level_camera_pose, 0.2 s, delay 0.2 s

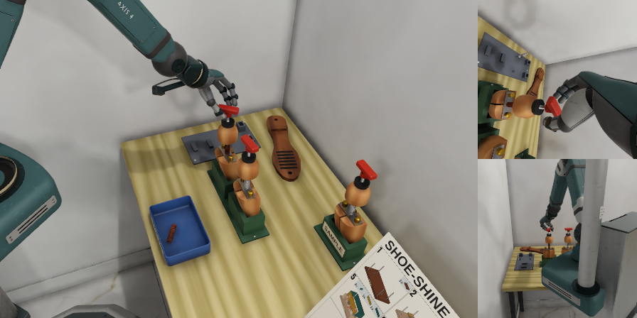R -9 633 844, 48 86 -16, 30 0 95, 44, tips 15 17 124, 21 76 125, 4 76 125. Base. Camera 1687, 3 69 72, 100 -4 0
R498658461548586484530500595044t500500500i500500500m500500500 B500500500

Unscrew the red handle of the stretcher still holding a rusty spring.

R498654461545588484533500594044m500501500
